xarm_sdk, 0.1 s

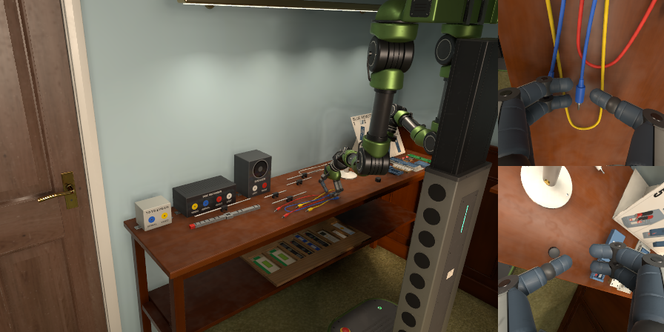R 438 -346 160, 44 -19 -88, 50 -76 42, 20, tips 0 -19 129, 12 18 131, -12 18 131. L 433 19 13, 5 0 -100, 100 4 5, 20, tips 0 19 130, 12 -18 131, -12 -18 131. Base. Camera -678 1368 820, 74 -57 -37, -60 -80 2
right.set_servo_cartesian([438.3, -345.6, 159.8, 154.4, -13.7, 39.8])
right.set_gripper_position(134)
right.move_thumb(0.0, -19.1, 129.0)
right.move_index(11.5, 17.9, 130.5)
right.move_middle(-11.5, 17.9, 130.5)
left.set_servo_cartesian([432.6, 19.3, 13.2, 177.4, 0.0, 92.3])
left.set_gripper_position(132)
left.move_thumb(0.0, 19.1, 129.7)
left.move_index(11.5, -17.6, 130.7)
left.move_middle(-11.5, -17.6, 130.7)
base.move(0.0, 0.0, 0.0)

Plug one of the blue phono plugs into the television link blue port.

right.set_gripper_position(139)
right.move_thumb(0.0, -19.3, 129.1)
right.move_index(11.5, 18.8, 130.8)
right.move_middle(-11.5, 18.8, 130.8)
left.set_servo_cartesian([432.5, 19.1, 8.6, 177.4, 0.0, 92.4])
left.set_gripper_position(138)
left.move_thumb(0.0, 19.3, 129.8)
left.move_index(11.5, -18.5, 131.2)
left.move_middle(-11.5, -18.5, 131.2)
base.move(0.0, -0.1, 0.0)
